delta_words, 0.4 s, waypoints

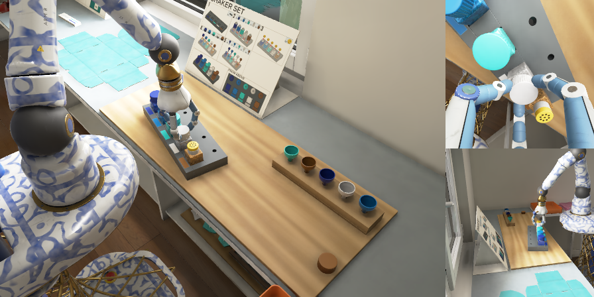R -137 695 805, 6 100 -2, 82 -6 -57, 32, tips 0 -19 143, 25 13 146, -22 12 146. Base. Camera 798, -2 69 72, 100 2 0

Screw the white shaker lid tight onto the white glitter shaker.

R right 3 down 2 away 5 cw 49 close 15t500521488i461484475m536483475 B500500500
